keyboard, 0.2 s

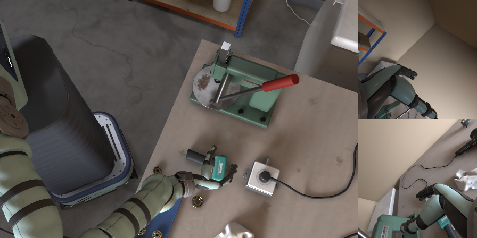R 120 954 215, 53 12 84, 70 50 -51, 67, tips 13 0 104, 17 79 106, 4 79 105. L -192 439 580, 66 -3 -75, -75 -13 -65, 81, tips 13 10 103, 18 -89 104, 3 -89 105. Camera 1230, 0 95 32, 100 0 0

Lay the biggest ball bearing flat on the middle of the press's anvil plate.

R> a25 f22 s18 k6 e5 j2 L> a1
